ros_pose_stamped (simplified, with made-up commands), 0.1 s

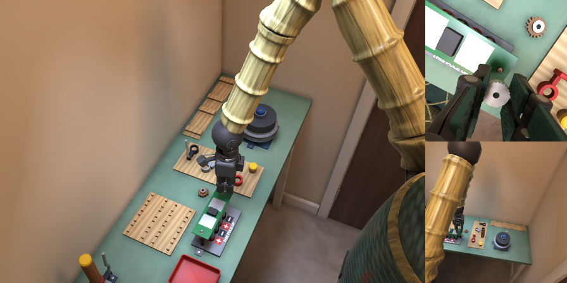R 574 -194 152, 0 1 -100, 28 -96 -1, 23. Base. Camera 280 463 1195, 30 -58 -76, -89 -45 0
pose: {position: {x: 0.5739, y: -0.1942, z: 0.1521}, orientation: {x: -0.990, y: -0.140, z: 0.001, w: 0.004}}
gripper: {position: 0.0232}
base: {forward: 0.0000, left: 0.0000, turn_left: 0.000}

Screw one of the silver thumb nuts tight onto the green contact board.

pose: {position: {x: 0.5741, y: -0.1946, z: 0.1468}, orientation: {x: -0.990, y: -0.141, z: 0.002, w: 0.002}}
gripper: {position: 0.0137}
